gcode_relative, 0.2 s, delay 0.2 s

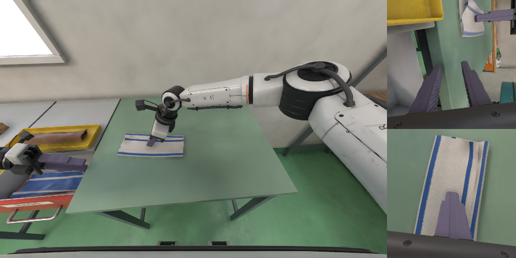R 468 182 869, 0 50 -87, 100 0 0, 0. L 370 415 867, 7 -91 -41, 3 -41 91, 36. Base. Head 0 48. Camera 149 0 1314, 67 0 -74, 0 -100 0

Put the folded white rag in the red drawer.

T1 G91 G1 X-17.4 Y10.1 Z-0.1 A0.0 B-0.1 C0.9 S1.3
